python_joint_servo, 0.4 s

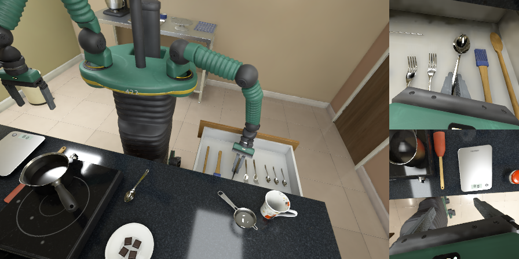R joints 23 8 -6 130 1 42 -29, 334 -342 356, 0 0 -100, 0 -100 0, 110. L joints 60 85 -17 85 87 51 16, 310 547 17, 53 -19 -82, -35 -94 0, 12. Torso joints 783. Base. Camera 934 259 881, -72 4 -69, -4 99 11
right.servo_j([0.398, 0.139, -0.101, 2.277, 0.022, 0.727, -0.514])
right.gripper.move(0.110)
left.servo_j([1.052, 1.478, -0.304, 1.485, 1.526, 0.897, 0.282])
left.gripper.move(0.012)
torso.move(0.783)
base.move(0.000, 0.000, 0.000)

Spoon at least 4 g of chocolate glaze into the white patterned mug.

right.servo_j([0.399, 0.138, -0.101, 2.277, 0.022, 0.729, -0.516])
left.servo_j([1.072, 1.414, -0.323, 1.559, 1.506, 0.919, 0.254])
left.gripper.move(0.000)
